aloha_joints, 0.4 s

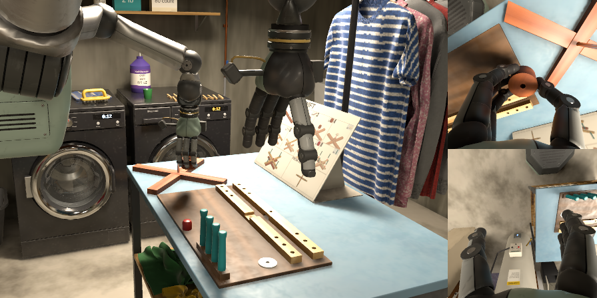R joints -14 133 24 125 -67 36 57, 415 -336 379, 0 0 -100, 0 100 0, 126, tips 0 -75 145, 23 74 147, 0 74 147, -23 74 147. L joints 101 59 -124 90 -65 6 1, 517 437 109, -1 1 -100, 48 88 0, 39, tips 0 30 144, 23 -14 147, 0 -27 146, -23 -15 147. Torso joints 800. Base. Camera 82 -922 580, 36 89 -29, 93 -37 2
[1.760, 1.029, -2.169, 1.566, -1.143, 0.097, 0.024, 0.31, 0.000, 0.030, 0.144, 0.023, -0.014, 0.147, 0.000, -0.027, 0.146, -0.023, -0.015, 0.147, -0.246, 2.322, 0.427, 2.179, -1.164, 0.624, 1.002, 1.00, 0.000, -0.075, 0.145, 0.023, 0.074, 0.147, 0.000, 0.074, 0.147, -0.023, 0.074, 0.147, 0.800, 0.000, 0.000, 0.000]

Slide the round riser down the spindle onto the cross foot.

[1.762, 1.075, -2.179, 1.307, -1.176, 0.191, -0.454, 0.19, 0.000, 0.004, 0.136, 0.023, 0.002, 0.141, 0.000, -0.014, 0.143, -0.023, -0.001, 0.142, -0.247, 2.323, 0.427, 2.178, -1.164, 0.624, 1.002, 1.00, 0.000, -0.075, 0.145, 0.023, 0.074, 0.147, 0.000, 0.074, 0.147, -0.023, 0.074, 0.147, 0.800, 0.000, 0.000, 0.000]
